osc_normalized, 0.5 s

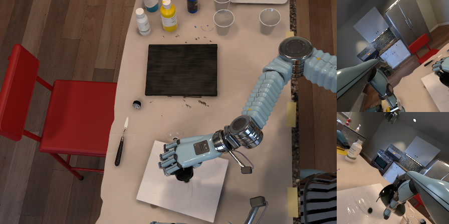R 613 -40 104, 15 9 -98, 94 30 17, 57, tips 16 42 128, 24 115 127, 7 116 128, -11 113 123, -28 113 106. L 580 149 310, 0 0 -100, -100 0 0, 108, tips 16 -23 126, 25 -155 127, 6 -155 127, -11 -156 122, -28 -156 103. Camera 533 149 1148, 12 -33 -94, -99 -10 -9

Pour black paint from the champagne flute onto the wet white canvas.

[0.000, 0.008, -0.020, -0.044, -0.008, -0.003, 0.23, 0.000, 0.000, 0.000, 0.000, 0.000, 0.000, 0.000, 0.000, 0.000, 0.000, 0.000, 0.000, 0.000, 0.000, 0.000, 0.000, 0.000, 0.000, 0.000, 0.000, 0.000, -1.00, 0.000, 0.000, 0.000, 0.000, 0.000, 0.000, 0.000, 0.000, 0.000, 0.000, 0.000, 0.000, 0.000, 0.000, 0.000]
